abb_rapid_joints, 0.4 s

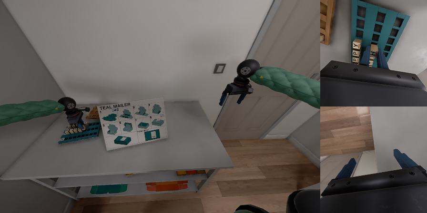R joints 58 82 -51 119 -90 98 -144, 600 -517 1082, 0 0 -100, 0 100 0, 110. L joints 96 64 -117 100 -92 68 -49, 744 477 866, 0 1 -100, -100 -10 0, 19. Torso joints 707. Base. Camera 145 -13 1477, 77 -11 -63, -15 -99 0
T_ROB_R: MoveAbsJ [58.4,82.3,-51.4,119.4,-90.1,98.0,-144.3], vmax, fine, tool0;
T_ROB_R: g_MoveTo 110.0;
T_ROB_L: MoveAbsJ [95.7,64.1,-117.0,99.8,-91.8,67.8,-48.9], vmax, fine, tool0;
T_ROB_L: g_MoveTo 18.8;
Set_torso [706.6];
Set_base [0.0,0.0,0.0];

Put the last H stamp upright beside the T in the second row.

T_ROB_L: MoveAbsJ [95.7,64.0,-117.0,99.8,-91.8,67.8,-48.7], vmax, fine, tool0;
T_ROB_L: g_MoveTo 9.0;
